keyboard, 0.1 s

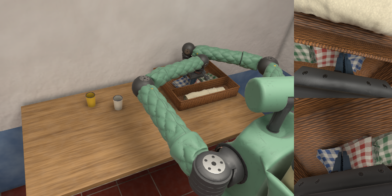R 309 964 1460, 2 100 -5, 93 0 38, 3. L 348 962 1369, -10 97 22, -92 -1 -39, 3. Base. Camera 1019, 2 63 78, 100 -4 0

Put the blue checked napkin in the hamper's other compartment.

R> d2 f2 w1 x1 L> d2 f1 w1 z2
